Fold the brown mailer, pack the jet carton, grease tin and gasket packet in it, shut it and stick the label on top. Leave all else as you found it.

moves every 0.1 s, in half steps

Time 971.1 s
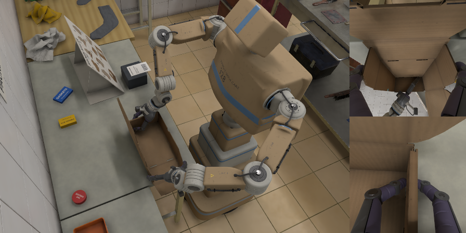C553 R465793451441577474456496590004t500492644i500513646e496703509 L506787392473577558410500457126t500588636i500416640e580719353

L504492502t500498502
L502492501
L502494501t500498502i500503502
L504494502t500496502i500506503
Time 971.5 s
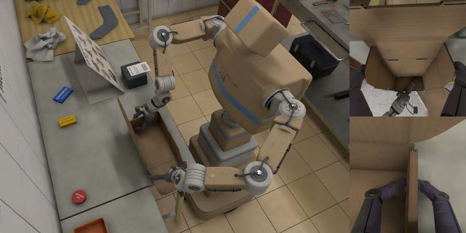C553 R465793451441577475456496590004t500492644i500513646e496703509 L506786391473576558410500457126t500587638i500419641e580719352

L504494502t500495503i500507504
L502494501t500494503i500508504
Lt500487507i500514506
Lt500486507i500517507
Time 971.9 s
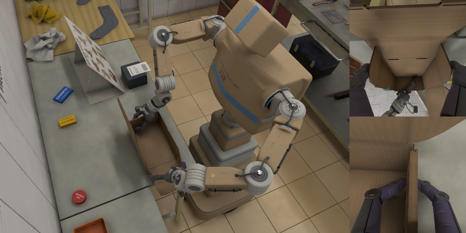C553 R465793451441577475456496590004t500492644i500513646e496703509 L506786391473576558410500457126t500581641i500425644e580718352

L503496503t500488506i500517506
Lt500490504i500516505
Lt500490503i500515503
Lt500489503i500514501
